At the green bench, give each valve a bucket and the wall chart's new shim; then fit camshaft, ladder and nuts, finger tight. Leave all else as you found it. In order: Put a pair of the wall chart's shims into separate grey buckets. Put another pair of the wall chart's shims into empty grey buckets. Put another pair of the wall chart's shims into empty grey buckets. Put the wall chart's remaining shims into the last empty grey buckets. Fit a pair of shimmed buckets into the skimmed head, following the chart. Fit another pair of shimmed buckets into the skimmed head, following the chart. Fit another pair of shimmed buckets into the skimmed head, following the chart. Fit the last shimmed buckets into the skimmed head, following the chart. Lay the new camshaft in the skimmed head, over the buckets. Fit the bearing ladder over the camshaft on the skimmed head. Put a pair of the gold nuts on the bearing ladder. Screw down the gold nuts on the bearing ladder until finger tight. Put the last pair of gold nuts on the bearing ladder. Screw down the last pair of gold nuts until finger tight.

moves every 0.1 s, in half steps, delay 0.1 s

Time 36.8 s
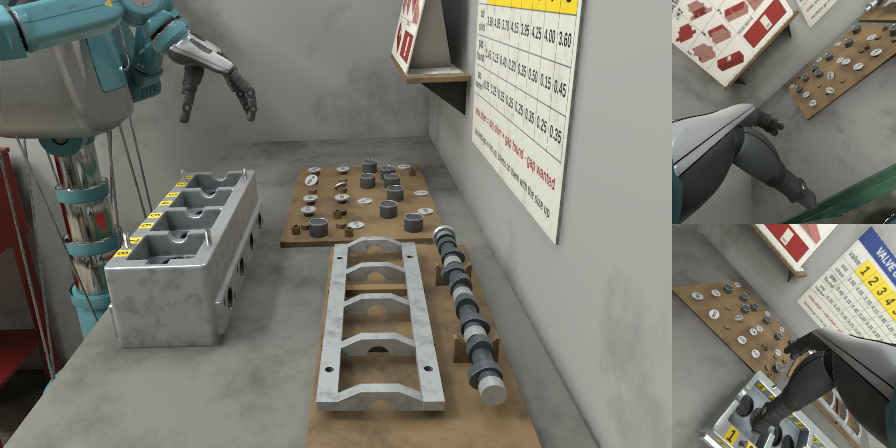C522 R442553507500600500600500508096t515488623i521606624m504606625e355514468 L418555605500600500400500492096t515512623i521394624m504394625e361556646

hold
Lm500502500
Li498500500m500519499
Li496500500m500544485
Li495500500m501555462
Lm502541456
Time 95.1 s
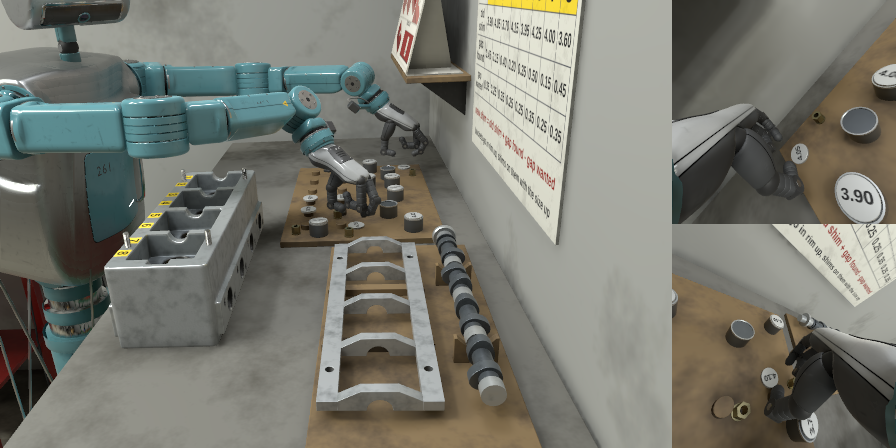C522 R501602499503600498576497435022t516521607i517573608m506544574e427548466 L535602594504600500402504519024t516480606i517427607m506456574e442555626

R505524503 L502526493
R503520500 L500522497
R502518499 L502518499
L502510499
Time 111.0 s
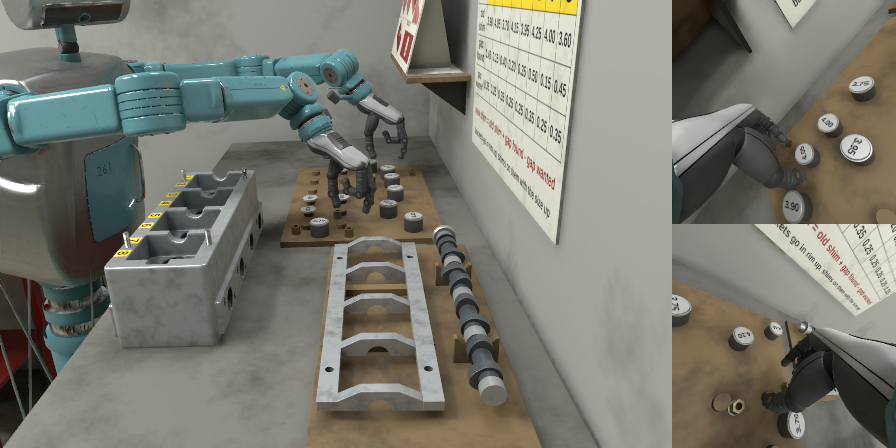C522 R502595501501600498582498443030t515515625i515578625m506544573e426540466 L523592575502600499402502518031t516485625i515422626m506456574e442551626

R546492526502464499500i500497500m500500501 Li500501500
R547492523500464500500t500506499i500493499m500500498 Lt500495499i500504499m500500499
R544492523500466500500t500501500i500501500m499500500 Lt500498500i500500499m501500500
R540494521502470499500m500500501 Lt500498500i500501500
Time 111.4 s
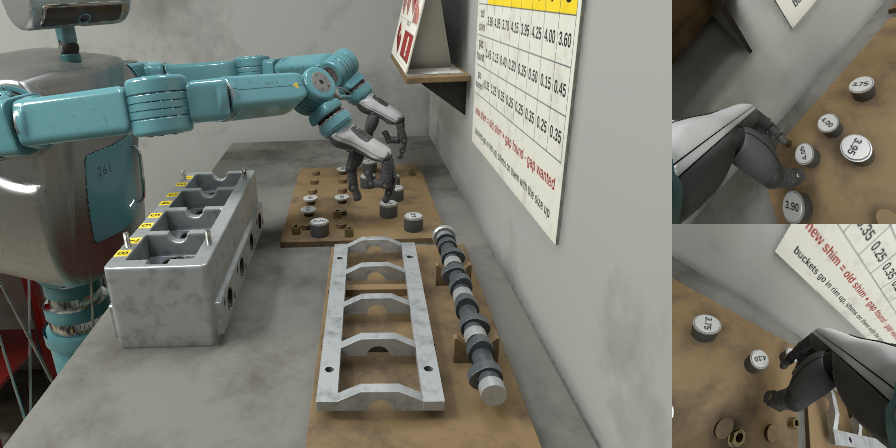C522 R512593506501600499594499467024t515519624i515572625m506544573e427541471 L523592575502600499402502518028t516484624i515426625m506456574e442551626

R530496516502476499500m500500501 Li500498500m500500501
R519498510500484500500
R510498505
hold
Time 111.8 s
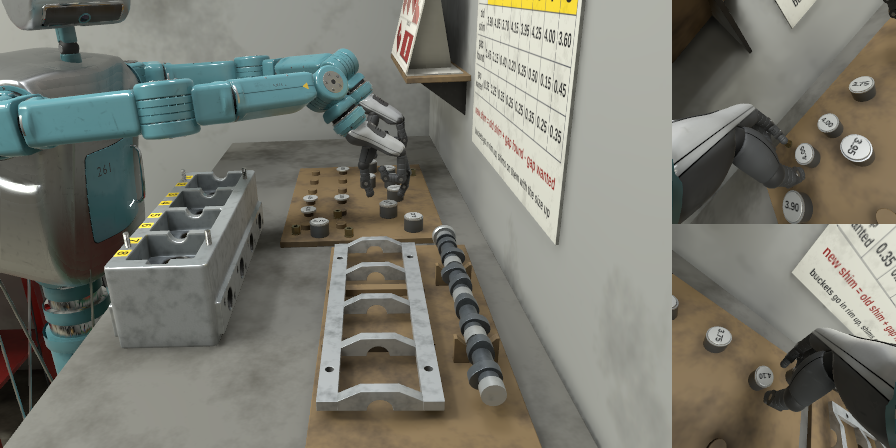C522 R517593509501600500598499481027t515518625i515576625m506544574e428544478 L523592575501600499402502518029t516484624i515424625m506456574e442551626

R500500500
hold
hold
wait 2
R504510507 L501510492
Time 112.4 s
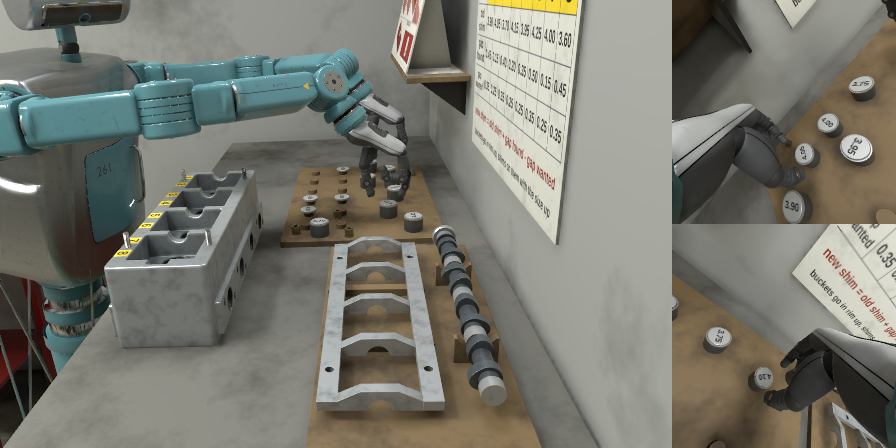C522 R517592509501600500598499481027t515518625i515576625m506544574e428544478 L523592575501600499402502518029t516483624i515424625m506456574e442551626

R507522515 L501522486
R506526516 L501528486e504504489
R504524510t500504500i500497500 L502524490t500497500i500502501
R501522504t500510500i500492500 L500520494t500491500i500507501
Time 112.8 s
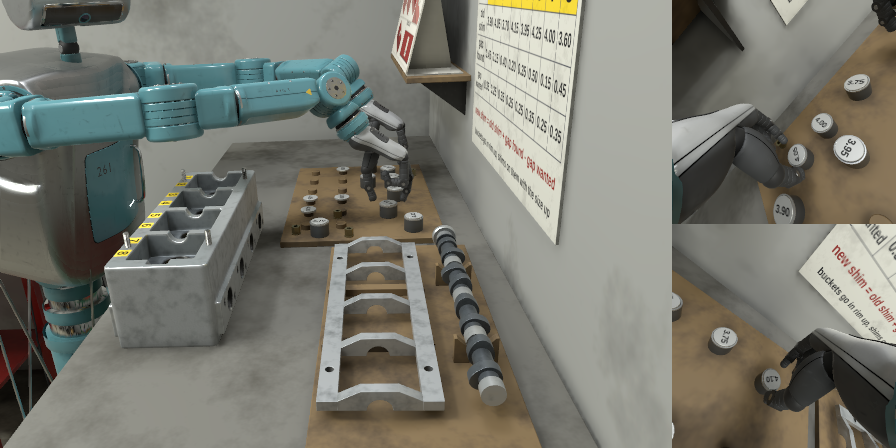C522 R518596512501600500598499481027t515518625i515576625m506544574e429546482 L523596573501600500402501519029t516483624i515424625m506456574e443552625

R503520500t500508500i500491500 L502520499t500488500i500511500
R503512500t500505499i500496499m500500499 L501512502t500495499i500504499m500500499
Rt501508498i501493498m500500497 L500504500t500492498i501507498m500500497
Rt501513496i501489497 Lt500487497i501511497
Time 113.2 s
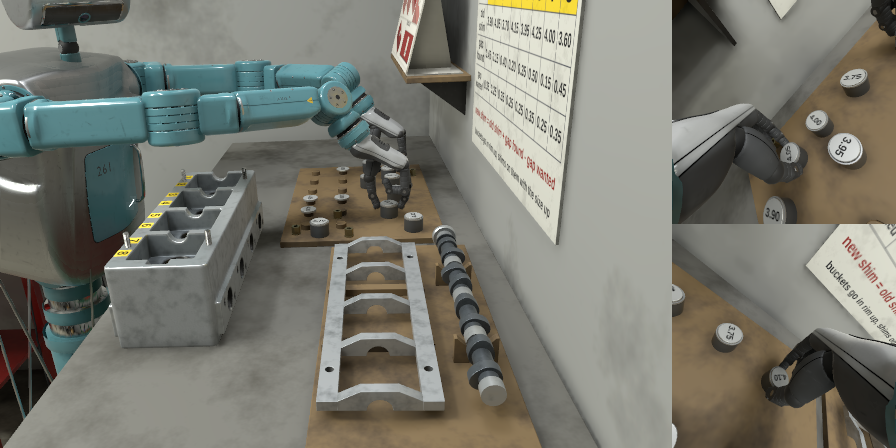C522 R519600512501600500598499481018t515523625i515570625m506543574e429548483 L524600572502600499402502519019t516477625i515430626m506456574e443553624

Rm500500497 Li501512497m500500497
Rt501512497i501489498m500500497 Lm500500497
Rm500500497 Lt501488497i502512497m500500497
R497498500m500500497 L500500500m500500497
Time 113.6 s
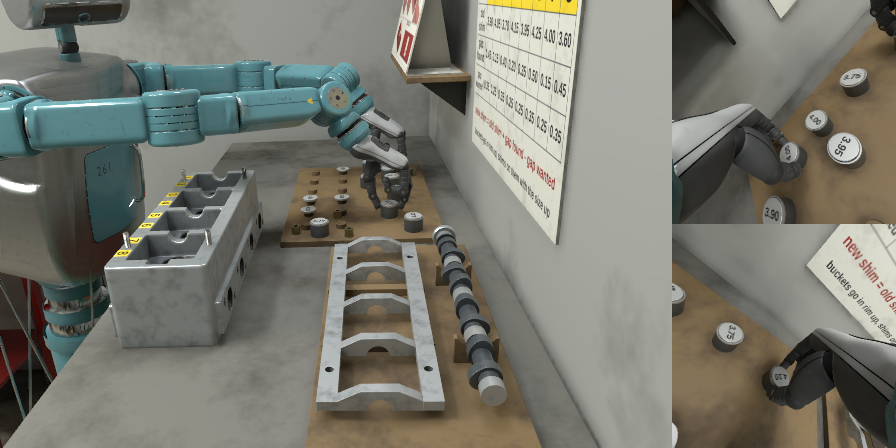C522 R519600512501600500598499481016t515525624i515570625m506544570e429548483 L524600572502600499402502518017t515476624i515431625m506456570e443553624

R493488501i502488498m500500497 L500492500m500500497
R487474500 L500480500
R479450503m500500497 L500464500m500500497
R470434505e493454464 L500454500
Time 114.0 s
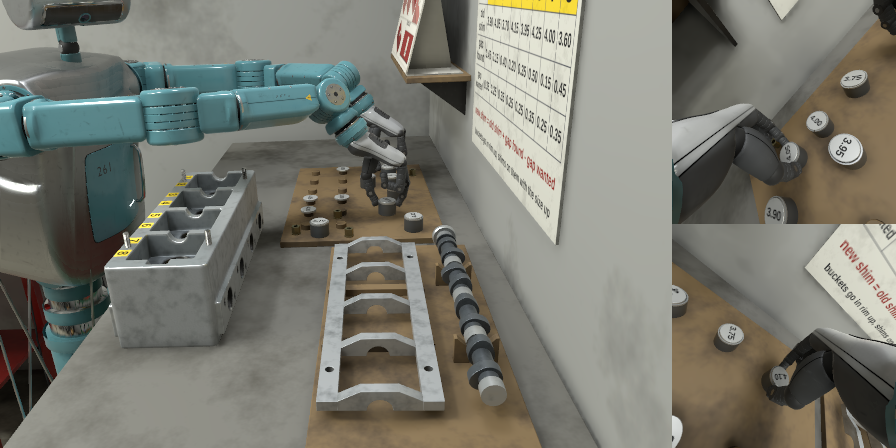C522 R517598512501600500598499481017t515525624i516570625m506544567e429547480 L524598572501600500402501518017t515475624i516431625m506456567e443552624

R467430505e490448467 L500450500m500500497
R469436503i501488497m500501498 L500454500
R476450503 L500464500
R484466503 L500478500
